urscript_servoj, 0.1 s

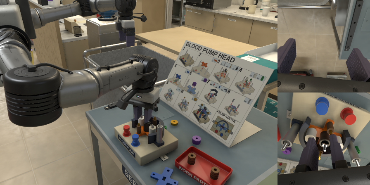R joints 112 83 -119 114 89 -82 -9, 409 -463 128, 1 0 -100, -65 76 -1, 24. L joints 96 14 -84 89 96 -98 75, 520 -8 249, 0 0 -100, 0 -100 0, 94. Torso joints 323. Base. Camera 155 -1045 563, 33 81 -48, 92 -38 -1
servoj([1.9519, 1.4419, -2.0767, 1.9974, 1.5569, -1.4309, -0.1588]) # right
rq_move(191) # right
servoj([1.6840, 0.2476, -1.4679, 1.5486, 1.6807, -1.7043, 1.3148]) # left
rq_move(0) # left
set_torso([0.323])
set_base([0.000, 0.000, 0.0000])

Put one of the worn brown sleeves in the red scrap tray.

servoj([1.9367, 1.4479, -2.0669, 2.0122, 1.5558, -1.4333, 0.0166]) # right
servoj([1.6852, 0.2472, -1.4672, 1.5478, 1.6813, -1.7050, 1.3145]) # left
set_base([0.000, 0.000, 0.0001])
